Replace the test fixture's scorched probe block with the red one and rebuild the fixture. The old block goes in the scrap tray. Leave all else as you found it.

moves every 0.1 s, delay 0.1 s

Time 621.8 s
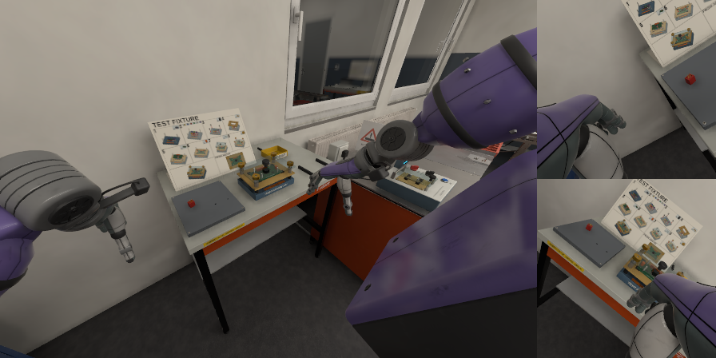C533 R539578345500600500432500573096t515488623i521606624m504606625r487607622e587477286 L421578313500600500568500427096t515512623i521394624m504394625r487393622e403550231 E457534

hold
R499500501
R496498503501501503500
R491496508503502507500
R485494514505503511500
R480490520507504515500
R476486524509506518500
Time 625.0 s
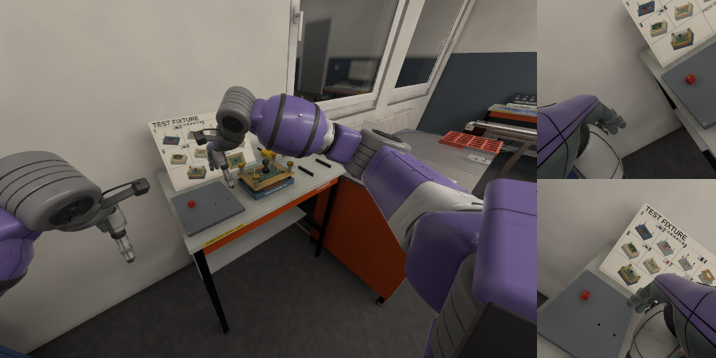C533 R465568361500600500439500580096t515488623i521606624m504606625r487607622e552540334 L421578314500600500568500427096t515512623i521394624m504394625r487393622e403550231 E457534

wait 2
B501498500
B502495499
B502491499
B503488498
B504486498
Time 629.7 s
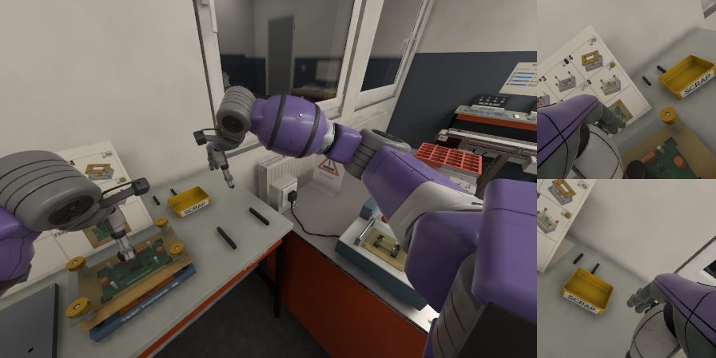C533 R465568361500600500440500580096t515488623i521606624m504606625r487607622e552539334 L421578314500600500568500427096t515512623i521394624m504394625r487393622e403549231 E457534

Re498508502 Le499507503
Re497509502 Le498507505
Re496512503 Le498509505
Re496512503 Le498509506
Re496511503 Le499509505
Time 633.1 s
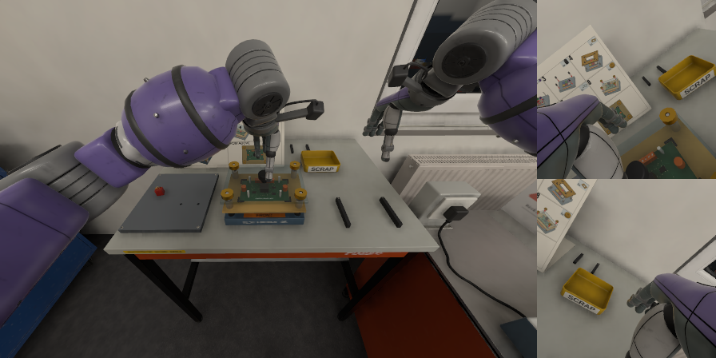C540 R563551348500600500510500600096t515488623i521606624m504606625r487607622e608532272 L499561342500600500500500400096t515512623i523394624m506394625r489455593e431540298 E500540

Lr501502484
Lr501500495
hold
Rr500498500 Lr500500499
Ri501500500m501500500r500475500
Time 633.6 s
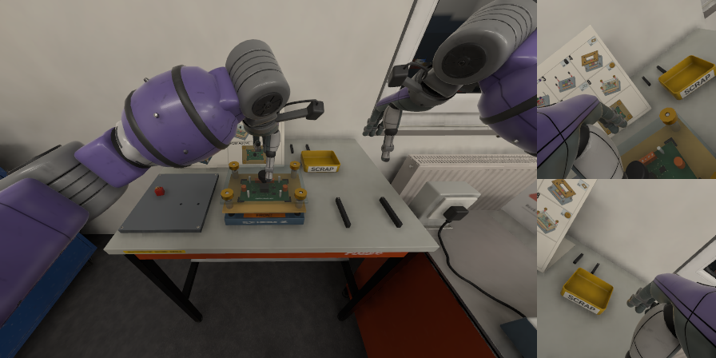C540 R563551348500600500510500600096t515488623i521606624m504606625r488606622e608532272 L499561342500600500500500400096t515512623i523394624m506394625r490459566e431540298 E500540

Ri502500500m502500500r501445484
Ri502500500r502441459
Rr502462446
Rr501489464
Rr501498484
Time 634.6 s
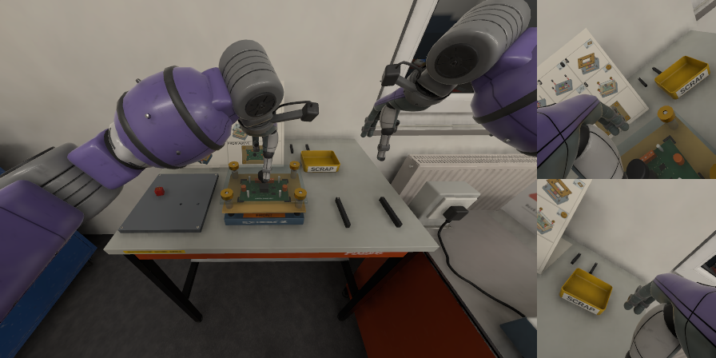C540 R559551348500600500518500598085t515496624i524594626m506598625r490541566e605532275 L497561341500600500489500401085t515504624i524406626m506402625r490460566e426541296 E500540

R458500509500513500500t500511500i500489500m500488500 L474500485500518500500t500489500i500511500m500512500
R452500510500513500500t500513500i500489500m500488500 L468501482500518500500t500487500i500511500m500512500
R449501511500513499500t500514500i500488500m500488500 L465501480499519500500t500486500i500512500m500512500
R447503511500513499500t500512500i500489500m500488500e452491530 L466501481499519500500t500488500i500511500m500512500
R449506511500513500500t500509500i500495500m500490500e454483524 L472501483499518500500t500491500i500505500m500510500
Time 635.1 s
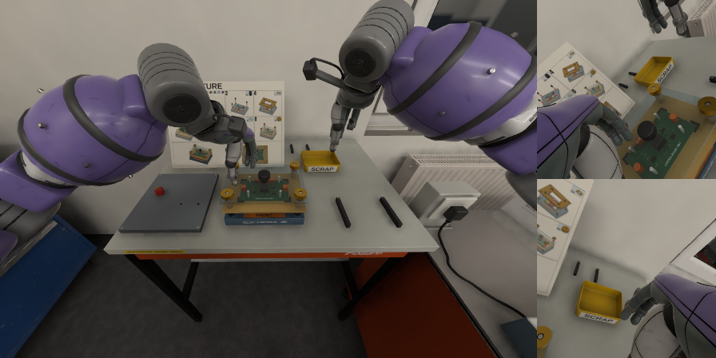C540 R537552353500600500539500592051t515514624i524578626m506581625r490541566e589531289 L482561332500600500459500409051t515486624i524422626m506419625r490460566e410544288 E500540

R454514510500513500500t500502500i500497500m500495500e458482518 L480501488500518500500t500498500i500503500m500505500
R463520508500513500500t500502500m500497500e463491513 L487501493500517499500t500498500m500503500
R478521505500513500500i500497500e472498509 L494501497499510500500i500503500
R490517502501512500500t500508499i500495499m500495499r500500498e485499504 Lt500492499i499505499m500505499r500500498
R498510500501507500500t500502500i500499500m500499500r499500500e493497502 Lt500498500i500501500m500501500r500500499
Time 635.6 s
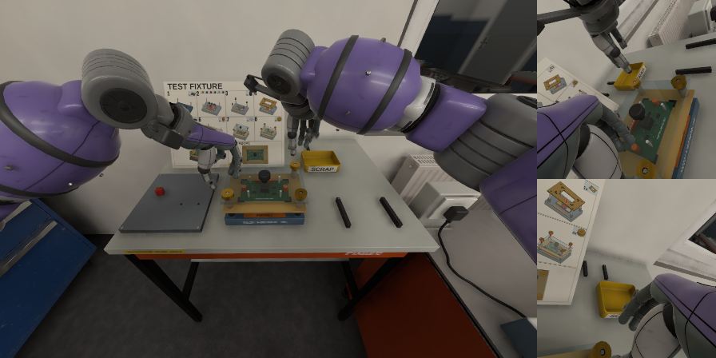C540 R518561357500600500562500579036t515521624i524571625m506572625r490541565e567525299 L474561327500600500437500423036t515479624i524429625m506428625r490460566e398545278 E500540

Ri500502500m501501500r500500501 Li500498500m500499500r500500501
Lr500500501
Rm500501500
R500501500 L500501500
R500506500 L500506500
R499512500 L500512500
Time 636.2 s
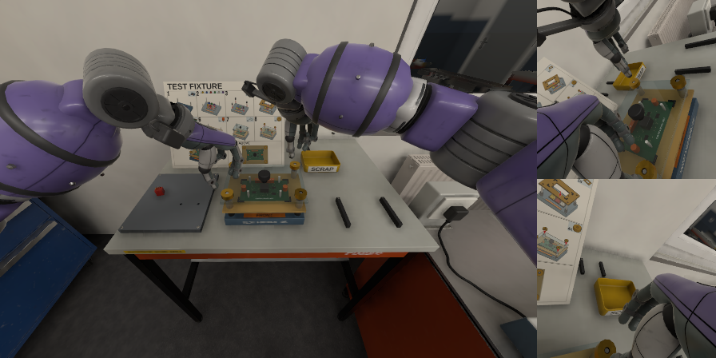C540 R518562357500600500563500578037t515521624i524573625m506573625r490541566e566525299 L474562327500600500437500422037t515479624i524427625m506427625r490460566e398545278 E500540

R499520500 L499520500
R499524500t500504500i500497500m500497500 L499524500t500496500i500503500m500503500
R499521500t500505500i500495500m500495500 L500520500t500494500i500505500m500505500
R499515500t500505500i500495500 L500515500i500505500
R500507500t500504500i500495500m500495500 Lt500495500i500505500m500505500
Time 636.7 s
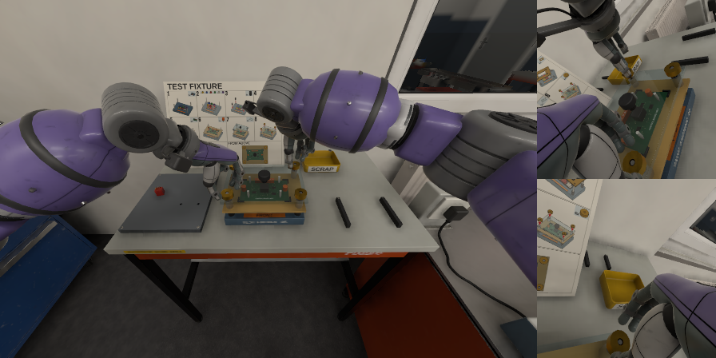C540 R518571357500600500563500578031t515524624i524570625m506570625r490541566e567530299 L474571327500600500437500423031t515476624i524430625m506430625r490460566e397550276 E500540

Rt500501500i500499500m501500500 L500502500t500499500i500501500m501500500
R501500500500498501500t501508498i499497499m500497499r500500499 L500500500500498500500t500492498i500503499m500503499r500500499
R500500501500492501500t502519494i499492497m500493497r500500497 L500501500500491500500t501482495i499507498m500507497r500500497
R500500501500475500500t503529489i498487496m499487495 L501501500500475500500t502480494i499508498m500508497
R501500501500459500500r500500497e535498488 L501500501500460500500t502483495r500500497e514500514
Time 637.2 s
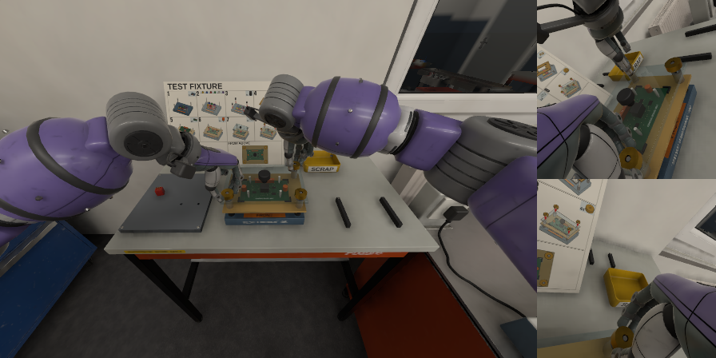C540 R517573357500600500559500581023t516528624i523566625m506566625r490541565e568531298 L474573327500600500441500419022t515472624i524435625m506434625r490460565e397551276 E500540

R501500501500450500500t502529489i498486496m500487495r500500497 L501500501500451500500t502482494i499508498m499508497r500500497
R501499501500447500500 L501500501500447500500t503480493i499508497m499509496e530494527
R500499501500447501500t501527490m500489496r500500497 L501500501500447500500t503479492i498509497m499510496r500500497e533478530
R500500501500452501500t501523492i499489497m499491497r500500497 L500500501500452501500t503477492i498511497m500512496e529463527
R500499501501469501500t500520493i500491497m499493497 L499499501500469501500t504476492i498512497r500499497e519469517
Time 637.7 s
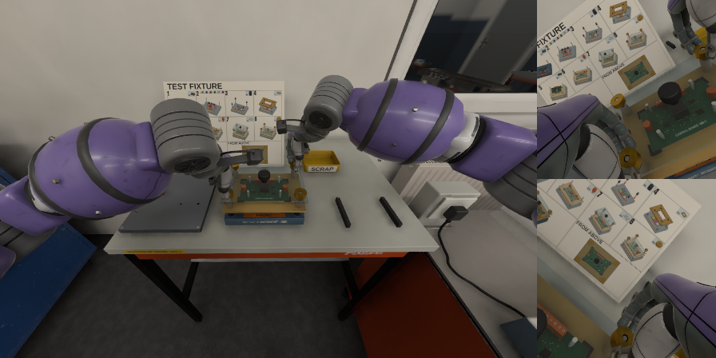C540 R517573357501600499476501597021t516529624i523565625m506564624r490541561e586532291 L474573327501600500523499403021t515470624i524435624m506434624r490460561e409547287 E500540

R500499501501488501500t500518495i500493498m500494498r500501497 L499499501500488501500t504475491m500513495r500499497
Rt499515495m500496498 Lt504476492i499511497m500511496
Rt499514496i499494499 Lt503480493i499509497m500509497r500499498
Rt499510497i499496499m500497499 Lt502486496i499506498m500506498r500499499
R500500501500503500500t500504500i500498500m500499500 L499500500500503500500t500495499i499502499m500502499r500500501e498494499
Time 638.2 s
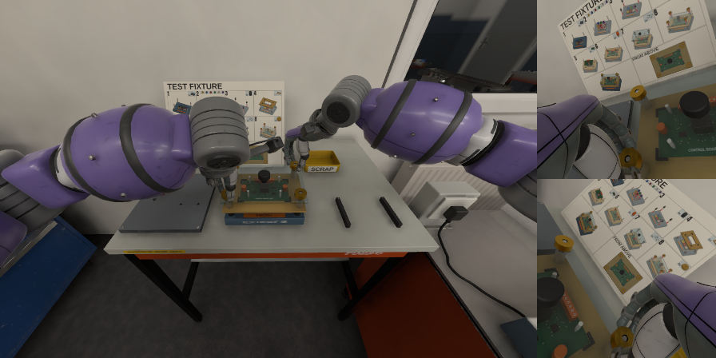C540 R518573357500600500450500587022t516528624i524565625m506565624r490542557e588533290 L474573327500600500549500413021t515471624i524436625m507434625r490458556e414539291 E500540

R500500501500506500500t500499500i500501500m500500501r500500501 L500500500500506500500t500501500i499500500m499500500e492492497
R500500501500510500500m500501500 L500500500500510500500i500499500m500499500e491488496
R500500501500512500500t500499500i500502500m500502500 L500500500500512500500t500501500i500498500m500498500e488485494
R499500500500513500500t500499500i500503500m500503500 L499500500500513500500t499502500i500498500m500497500e488485493
R500500502500512500500t500496500i500505500m500505500r500499501 L500500502500513500500t499505500i500495500m500495500r500501501
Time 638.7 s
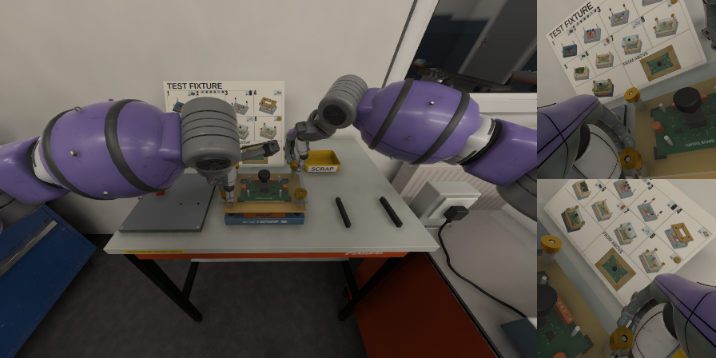C540 R518573357500600500464500593027t515525624i524567625m506567625r490542558e587532290 L474573327500600500535500406026t516474624i523433625m506433625r490458557e409533289 E500540

R506501512500508500500t500496500r500499504 L506501512t499505500r500501504
R510501523t500497500m500503500r500499506 L510501523t499504500m500498500r500501506
R503502530i500501500r500499506 L503501529500501500500r500501506
R490501528t500506499r500500504 L490500528r500500504e496497498
R477500514t501508499 L477500515t499494499r500500503e486497491
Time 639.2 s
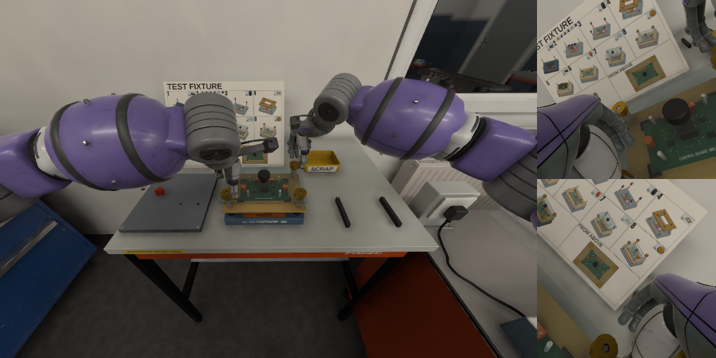C540 R519573367500600500474500596041t513516625i524571625m506571625r490540564e580533294 L476573337500600500526500403040t517484625i523429625m506428625r490460564e409532290 E500540

R473499498t503507499r500500501 L472500499t497493499e477499485
R481499481t503503500 L481501481t495496499
R496500472t501500500e514496494 L495501471500500500500t495500500
R512500476t500498500e523497489 L512500475t498503501
R522501485t498495501 L522501485t501507502
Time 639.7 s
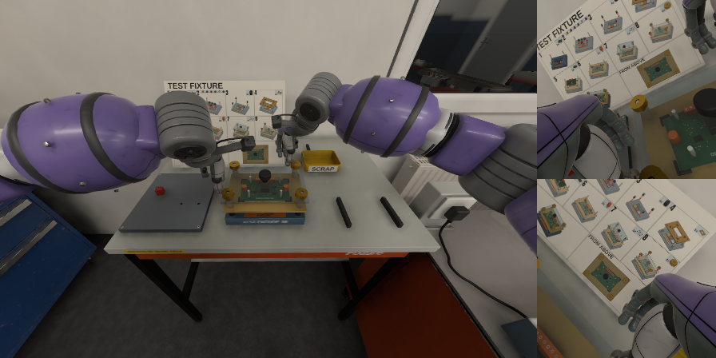C540 R512573362500600500474500596030t517527623i524571625m506571625r491540565e580532294 L468573333500600500526500403028t513472623i523429625m506428625r490460566e403532285 E500540

R525502502t496494501r500500501 L525501501t504507502
R521501518t494496501 L520500516t507504501
R507501528t493501500 L506500527t508499500
R490501528t495506499 L491500529t506494499
R477501515t499505499 L478500516t503491499
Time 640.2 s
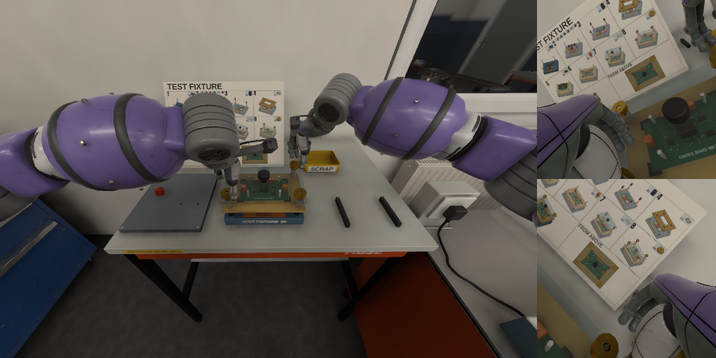C540 R520573365500600500474500597040t513517625i524571625m506571625r490540566e583532292 L476573335500600500526500403043t515486625i523429625m506428625r490460566e410533290 E500540

R473500499t502505500 L473500499t499492499e479498486
R482499482t504503500 L481500482t496497500e480497486
R494500472t506500501 L494500472t494501500
R512500474t504496501 L511501473t494506501
R523501483t501492502e523498489 L523501482t497511502
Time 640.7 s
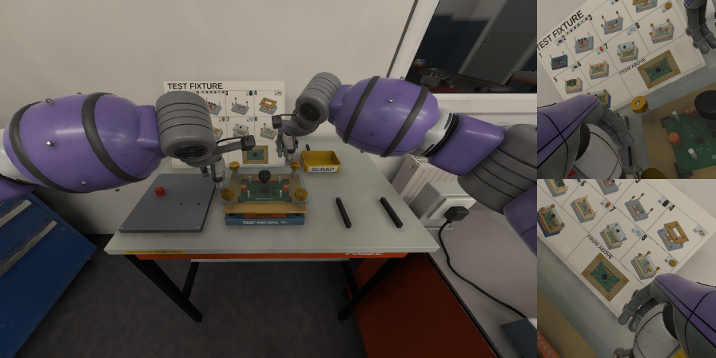C540 R512573361500600500473499596027t517529623i524571625m506571625r490540566e582533293 L469573332500600500526500404025t514469622i523429625m506428625r490460566e404532285 E500540

R526501502t497491501 L526501500t501511502
R520501518t495494500 L521500517t506507501
R506501528t493500499 L506500527t508501501
R491501529t495506499 L491500528t507496500
R478500515t499508499 L478500516t503492500e485497491
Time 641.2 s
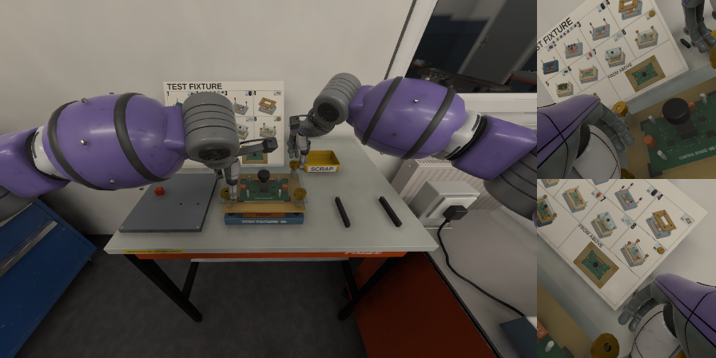C540 R519573366500600500474500596043t512514625i524571625m506571625r490540566e580532294 L476573336500600500526500403044t517488625i523429625m506428625r490460566e410533290 E500540

R472499499t502508500 L472500500t499490499
R481499482t505504500 L481500482t494493499
R494500472t506500501e513498494 L495501471t492499500
R511501474t505496501 L511501473t493505501
R523501484t502492502 L523501483t497511502
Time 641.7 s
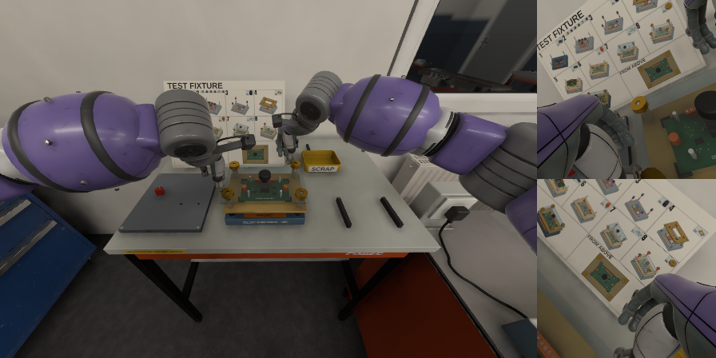C540 R512573361500600500473499596027t517529623i524571625m506571625r490540566e582532293 L469573332500600500526500404024t514468622i523429625m506428625r490460566e404532285 E500540

R525501502t498491501 L525501501t501511502
R520501518t495493501 L521500517t506508501
R507501528t493499500 L506500527t508501501
R492501529t494507499 L491500528t508495500
R478500516t498510499 L478500516t504491500e485497491
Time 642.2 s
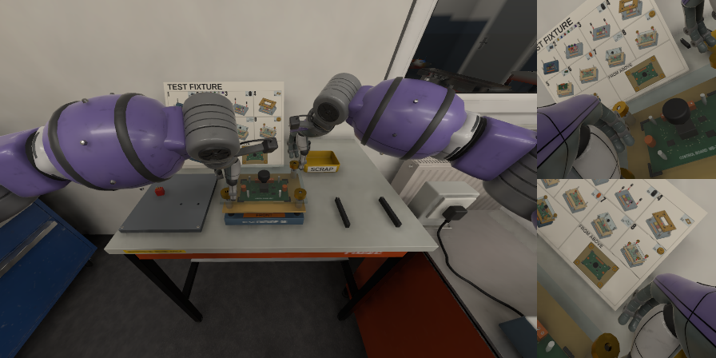C540 R519573366500600500474500596044t513513625i524571625m506571625r490540566e580532294 L476573337500600500526500403045t516488625i523429625m506428625r490460566e410533290 E500540

R472499499t502510499 L473500500t499490499
R480499482t504505500e498496501 L480500482t494493499
R494500471 L494501471t492499500
R513500473t503498501 L512501471t493505501
R523501479t501493501 L523502477t497510502
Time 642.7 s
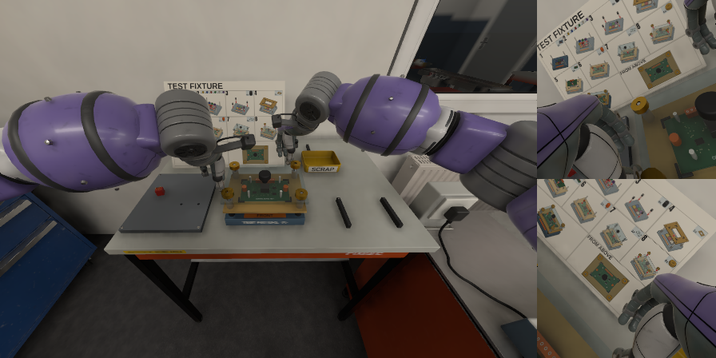C540 R512573363500600500473500596027t515529623i524571625m506571625r490540566e580531294 L468572333500600500527500404024t516468623i523429625m506428625r490460566e404532285 E500540

R519501489t498492501 L519501488t501511502
Rt495494500 L508500496t505507501
Rt498498500 Lt503502500
R499500500 Lt502499499
R502500502t500501500 L502500502
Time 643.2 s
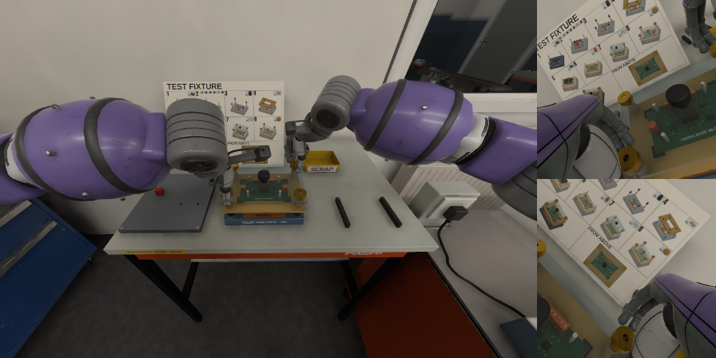C540 R517573357500600500474500596036t515521624i524571625m506571625r490540566e587532291 L474573327500600500526500403036t514480625i523429625m506428625r490460566e407532287 E500540

R507500512 L507500512t500499500
R510500523 L510500523
R502500529 L502499529e508496505
R491500529t499506499 L490499529t500496500
R478500516t501508499 L477500516t499493499
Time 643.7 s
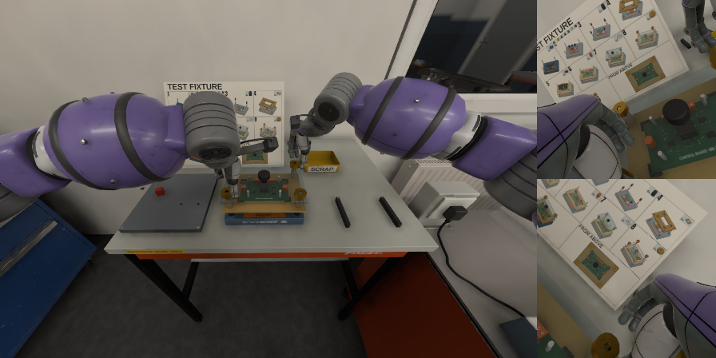C540 R519573367500600499474500596040t512516625i524571625m506571625r490540566e580532294 L476572337500600500526500403040t517483625i523429625m506428625r490460566e410532290 E500540

R472500499t503507500 L472501498t497494499
R481499482t503503500e497496502 L482500481
R496499472t502500500 L496500472
R513499476t501498500 L512500475t500504501
R522501485t498494501 L523501484t502507501
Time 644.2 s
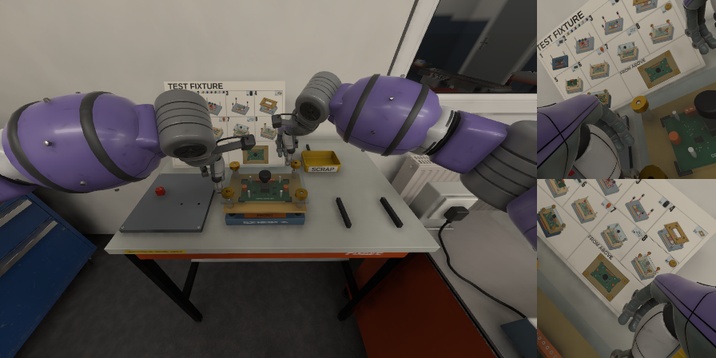C540 R512572363500600500473500596029t517528623i524571625m506571625r490540566e580531294 L468572333500600500526500403028t513472623i523429625m506428625r490460566e403532285 E500540

R525501502t496493501 L525501501t504507501e519497514
R521501518t493495501 L519500518t506503501
R506501528t493500500 L504500527t503499500
R490500528t495505499 L490501527
R477500514t499505499e477495511 L478501513t500497500
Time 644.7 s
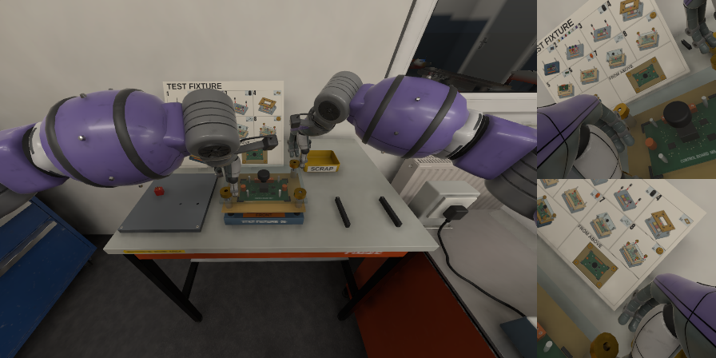C540 R520572365499600500474500596040t513517625i524571625m506571625r490540566e583532292 L476572336500600500526500403038t517482625i523429625m506428625r490460566e410531290 E500540

R473499499t502505499e482496508 L474500498t498498500
R482499482t505503500e498499501 L483500481t497500500
R495500472t506499501e512500495 L496500471t497499500i500502500m500502500
R512501475t504497501 L513499472t499497500i500504500m500504500
R523501485t501492502 L523498480
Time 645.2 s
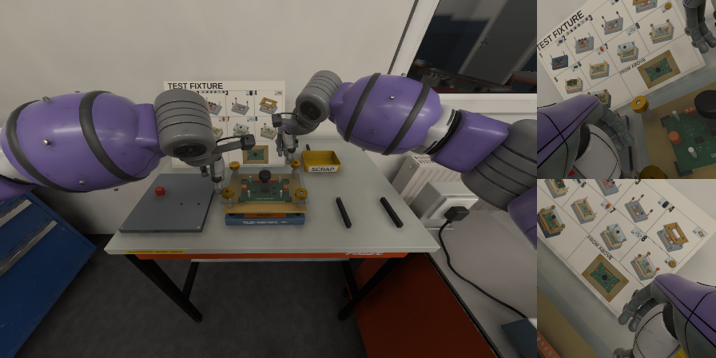C540 R512572363500600500473500596028t515529623i524571625m506571625r490540566e580531294 L468572333500600500526500403030t514475624i523429625m506429625r490460566e403532284 E500540

R526501502t498492501 L518498489i500504500m500504500
R521501518t494494501 Lt503499500i500499500m500499500
R505501527t494500500 L501500500t502495499i500501500m500501500r500500499
R489501527t497504500 Lt502489497i499505498m500504498r500500497
R478500515t500505500 L500498500t502482495i499508498m500508497
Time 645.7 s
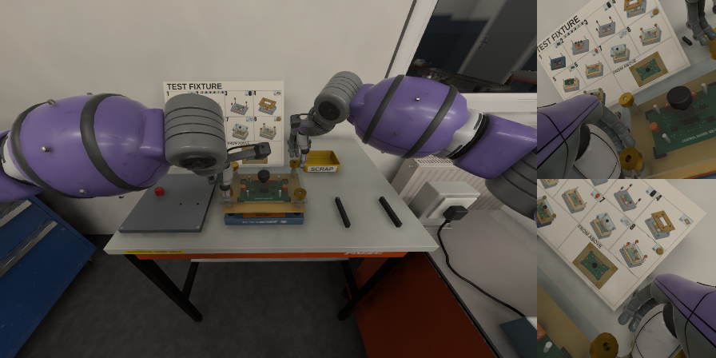C540 R519573366500600500474500596040t512516625i524571625m506571625r490540566e581532294 L474572327500600500526500403025t515472624i523432625m506432625r490460566e407532287 E500540

R474500499t502505499 L500497500t502484495r500500497
R482500482t504502500e500496500 L500497500t502484495i499507498r500500497
R496500472t503504500i500498500m500498500 Li499508498m500507498
R513499474t501503500i500496500m500496500 Lr500500497
R522498481t499503500i500496500m500496500
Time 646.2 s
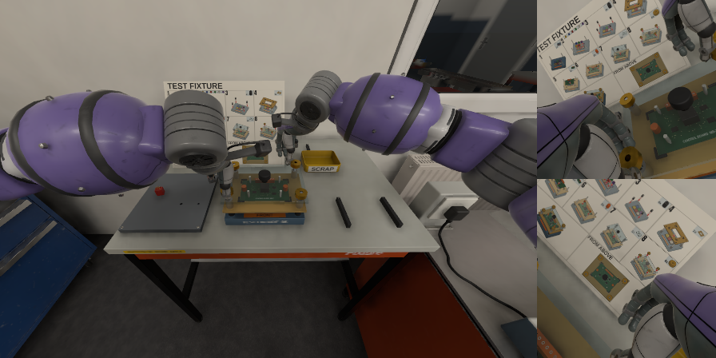C540 R512572361500600500473500596028t517527624i524570625m506570625r490540566e582531293 L474571327500600500526500403022t515470623i523433625m506434624r490460561e407531288 E500540

R518498490i500496500m500496500 Lt501485496r500499497
R508499497t497502499i499500500m501500500
Rt499507498i499498499m500498499r500500498
Rt500512497i499496499m500495498r500500497 Lr500499498
R500498501t500515496i500494498m500493497
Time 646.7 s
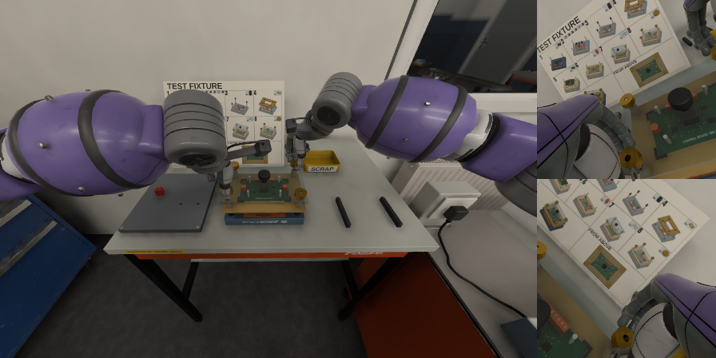C540 R517572357500600500474500596025t516527624i523567625m506568625r490540566e587531291 L474571327500600500526500403022t515471624i523434625m506434625r490459558e407531287 E500540

R500496501t500515496i500494499m500493498r500500497
Rt500516495i499493498m500492497r500500497
hold
Rt501517495m499492497r500500497
hold
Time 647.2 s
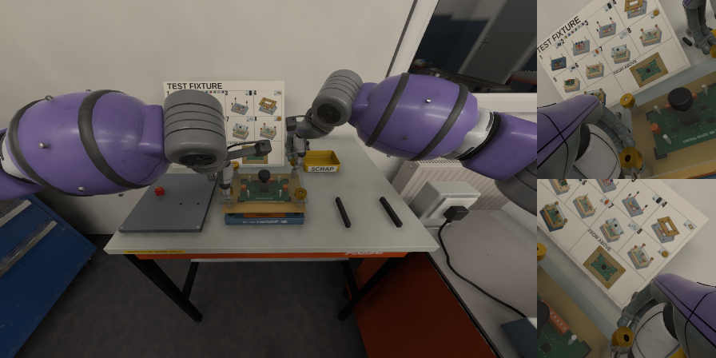C540 R517571357500600500474500596021t517529624i523565624m506566624r491540561e586530291 L474571327500600500526500403022t515471624i523434625m506434625r490458556e407531288 E500540

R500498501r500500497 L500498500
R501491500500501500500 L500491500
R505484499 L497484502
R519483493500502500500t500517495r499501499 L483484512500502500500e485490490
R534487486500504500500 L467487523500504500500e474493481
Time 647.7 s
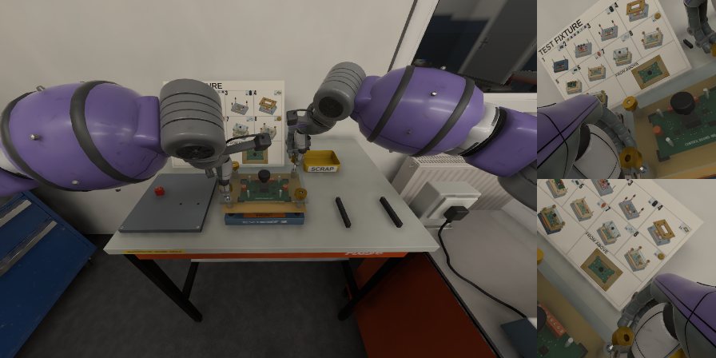C540 R519566356500600500475500597021t517530624i523565624m505566624r491540558e589528289 L473566328500600500526500403022t515471624i523434625m506434625r490458556e405529286 E500540

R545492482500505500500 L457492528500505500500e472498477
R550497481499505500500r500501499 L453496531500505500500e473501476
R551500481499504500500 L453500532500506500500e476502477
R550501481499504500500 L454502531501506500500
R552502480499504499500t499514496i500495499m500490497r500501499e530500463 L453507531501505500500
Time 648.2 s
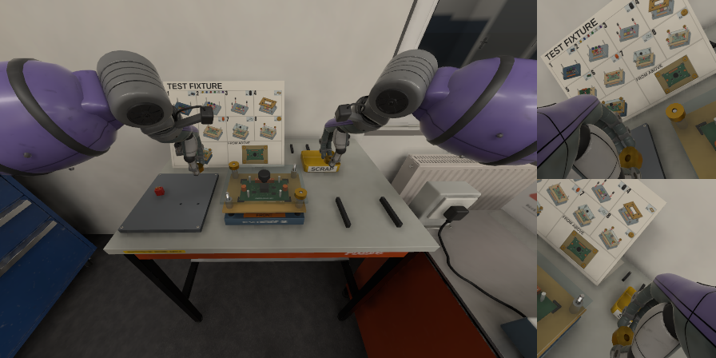C540 R544563347499600500483500598008t517538622i522561623m505562623r490542556e608528273 L450564344500600499516499401022t515471624i523434625m506434625r490458556e392529274 E500540

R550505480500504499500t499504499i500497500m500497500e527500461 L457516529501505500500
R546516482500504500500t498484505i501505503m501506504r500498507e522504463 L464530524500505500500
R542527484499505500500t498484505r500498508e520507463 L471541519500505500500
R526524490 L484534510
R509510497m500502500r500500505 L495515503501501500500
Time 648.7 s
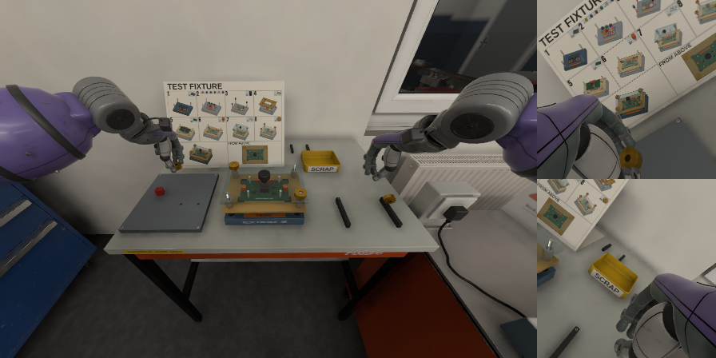C540 R567570338500600500490500600013t515534623i523562625m506563625r490540561e618530256 L431575356500600499507499400022t515471624i523434625m506434625r490458556e389533271 E500540

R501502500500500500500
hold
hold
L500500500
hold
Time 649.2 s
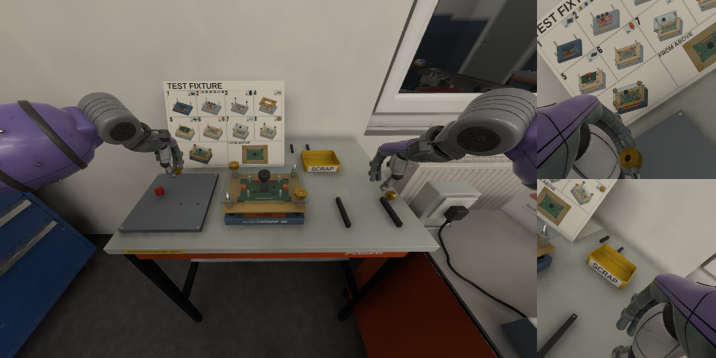C540 R569573337500600500491500600020t515529625i523564626m506565625r490540566e619531254 L430579357500600500506500400022t515471624i523434625m506434625r490458556e389535270 E500540

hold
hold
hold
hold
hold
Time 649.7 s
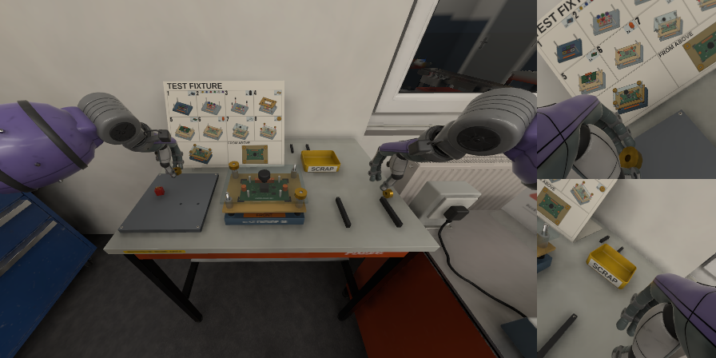C540 R569573337500600500491500600020t515529625i523564626m506565625r490540566e619531254 L430579357500600500506500400022t515471624i523434625m506434625r490458556e389535270 E500540

R505500503500501500500t500497500i500504500m500503500 L499506501500501500500
R512500506t500491500i500510500m500509500 L499514501500502500500
R521501510500502500500t500490500i500510500m500509500 L498523501500502500500
R530503515500502500500 L497529502500502500500
R536507518500502500500 L498526502500502500500
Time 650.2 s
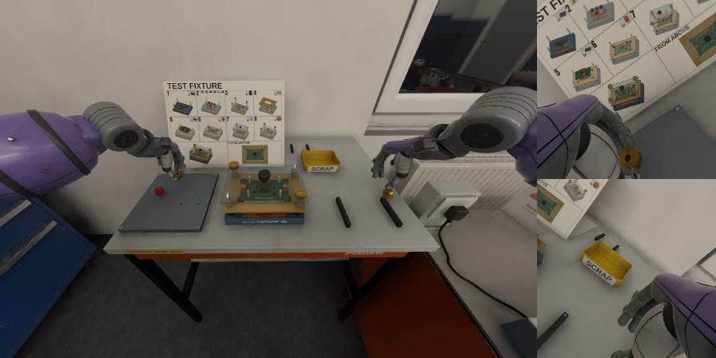C540 R576573341500600500493500600037t515521625i523573626m506573625r490540566e619531254 L429586357500600500504500400022t515471624i523434625m506434625r490458556e389538269 E500540

R536511518500502500500 L499518502500502500500
R531518516501502500500 L499509500
R523523512501502500500 L500503499
R513522506500502499500 L500500500
R506517502500502499500
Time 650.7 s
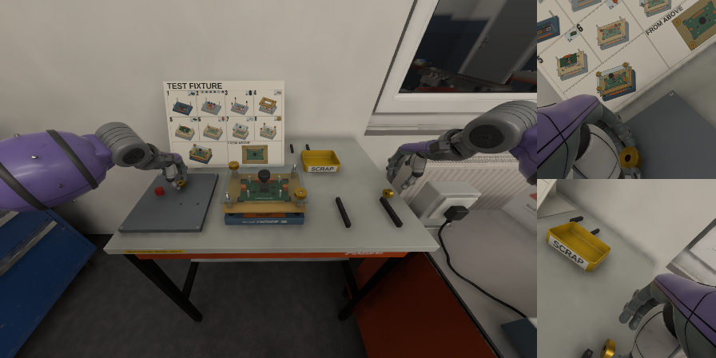C540 R591580348499600500496500600040t515519625i523574626m506574625r490540566e619533254 L428593358500600500502500400022t515471624i523434625m506434625r490458556e389540269 E500540

R501508501
R500503500
hold
hold
hold
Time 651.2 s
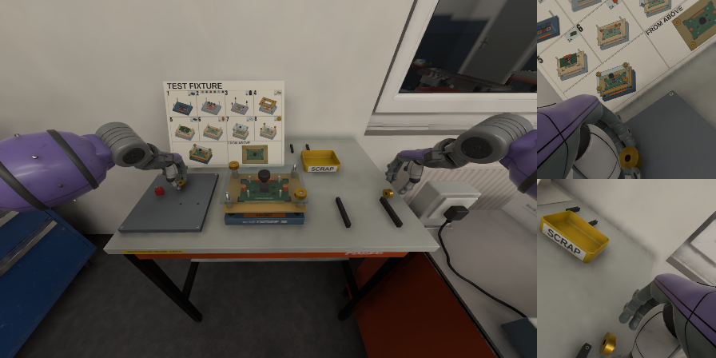C540 R592585349500600500498500600040t515519625i523574626m506574625r490540566e619534254 L428593358500600500502500400022t515471624i523434625m506434625r490458556e389540269 E500540

Rt500497501i499505501m500496498
Rt500487501i497515501m499483488
Rt500477500i495525499m499471468
Rt500474498i494525497m500476459
Rt501481497i495516497m501488465
Rm501498481
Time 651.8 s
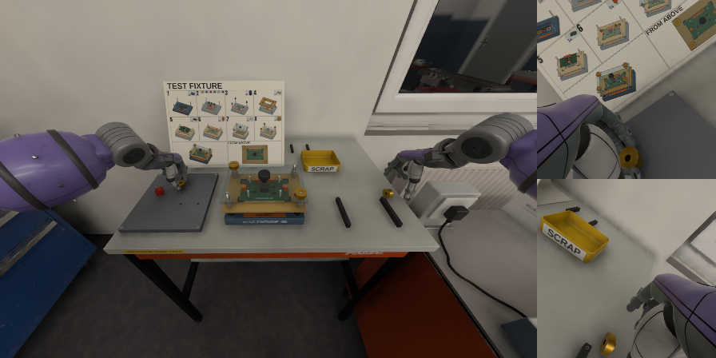C540 R592585349500600500498500600065t515494625i518602625m505544587r490540566e619534254 L428593358500600500502500400022t515471624i523434625m506434625r490458556e389540269 E500540

Rm500500492
Rm500500497
hold
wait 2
R498503501501499493500t500506501i500499500 L500500500500499500500t501487496i499507498m500506498r500499500
R496505501502497486500t499513502i499493502 L500500500500498500500t500494498i500503499m500503499
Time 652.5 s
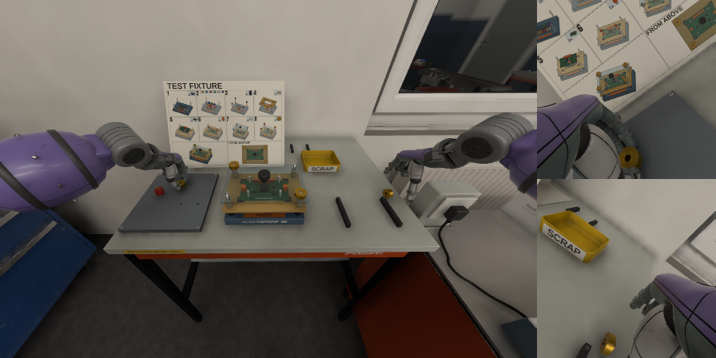C540 R592585349501600500498500600071t515488623i516605624m506544574r490540566e619535255 L428593358500600500502500400022t515471624i523434625m506434625r490458556e389540269 E500540

R495506502502496482500t499517501i499489501e496498509 L500499500t500501500i500499500m500499500r500501500
R496506502502496482500t500514501i500485501 L500497500t500501500r500501500
R495506502502496482500t500511500i500488500 L500490500t500501500i500498500m500498500
R496508500502496482500t500512500i500489500 L500482500500502500500t500502500i500498500m500498500
R496508500502496482500i500488500 L503469500500508500500t500503500i500497500m500497500
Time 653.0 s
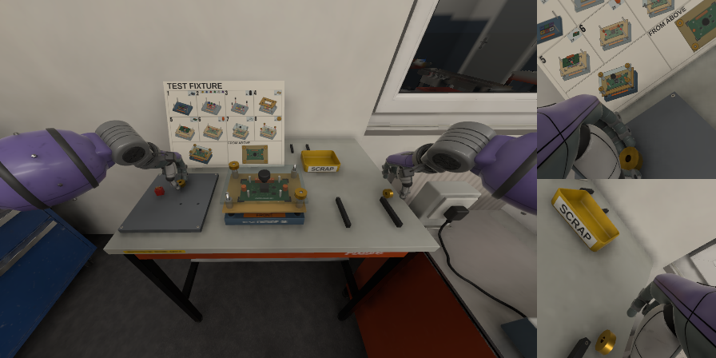C540 R591588350530595504491498600044t515507625i515589625m506544574r490540566e617535259 L428591358500600500504500400026t514473624i524432625m506432625r490458556e389540269 E500540

R496507501502496482500i500489500 L507457500500513500500t500504500i500497500r500501503e498482500
R496507501502496482500t500503500i500495500 L517453499500516500500t501505500m500497500r500501505
R497508500502496482500i500495500 L527457498500516500500i500498500r500500507
R497509500502496483500t500502500i500497500 L539467498500516500500r500501506
R498508500502496486500t500501500 L547478499500516499500r500501505
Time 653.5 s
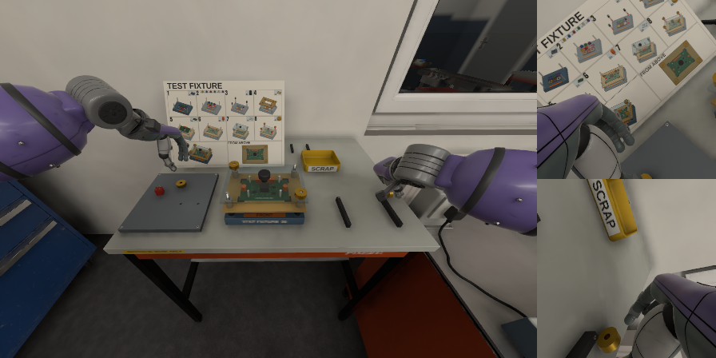C540 R590591351561578512482499598027t515517625i515575626m506544574r490540566e613538265 L437568358500600501478501402035t515478624i524428625m506428625r490459562e391531273 E500540

R499510500501498491500t501508499i501491499m500500499r500500499 L553489498499516499500t500501501e520494522
R500511500t500502500i500497500m501500500r501500500e497502504 L553496498500515500500e521496521
R500508500i499501500m500500501 L552499498500516500500e522499520
Ri499504500m500500501 L549500498500516500500
Rr499500500 L536500499500515500500
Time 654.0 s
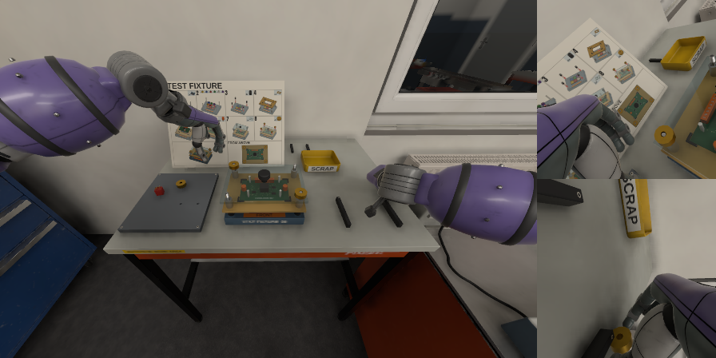C540 R590595351569571515480499598022t515521624i515572625m506544574r491540566e611540267 L465564356500600500450500413037t515480625i524427625m506428625r490460566e402530284 E500540

Ri500501500r499500500 L524500499500514499500
L511500499500509499500
hold
L500500500500501500500
hold
